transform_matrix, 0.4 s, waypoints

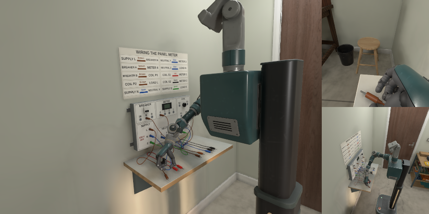R 346 76 34, -50 14 -85, 25 97 1, 11, tips 17 28 107, 17 66 108, 6 44 74, -10 40 66, -22 40 59. Base. Camera -235 580 474, 76 -63 -15, -64 -76 -6
matrix: -0.826 0.255 -0.503 0.346 0.215 0.967 0.138 0.076 0.522 0.006 -0.853 0.034; gripper: 0.011; thumb: 0.017 0.028 0.107; index: 0.017 0.066 0.108; middle: 0.006 0.044 0.074; ring: -0.010 0.040 0.066; little: -0.022 0.040 0.059
base: 0.000 0.000 0.000

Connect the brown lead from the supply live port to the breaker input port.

matrix: -0.826 0.254 -0.503 0.344 0.214 0.967 0.137 0.092 0.521 0.005 -0.853 0.005; thumb: 0.018 0.028 0.107; middle: 0.006 0.044 0.075; little: -0.021 0.040 0.058
